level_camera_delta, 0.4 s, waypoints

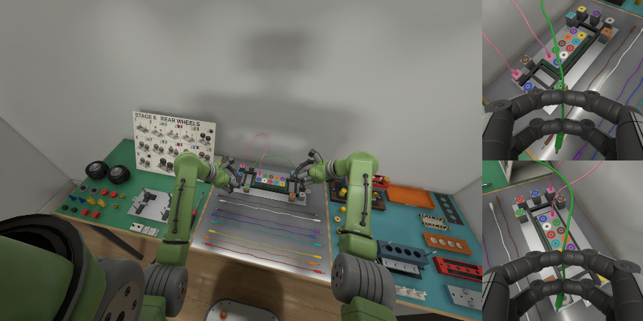R 235 614 473, -47 76 45, 63 -8 78, 0, tips 18 -6 131, 18 6 132, -18 5 131, -18 -7 131. L -26 624 451, 53 77 36, 42 13 -90, 0, tips 18 6 131, 18 -5 131, -18 -6 131, -18 6 131. Base. Camera 1637, 0 75 66, 100 0 0

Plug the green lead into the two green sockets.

R410497590524523535501t500510493i500483488m500484488r500516490 L546482564513465459500t500489493i500517489m500516489r500484489 B500500500
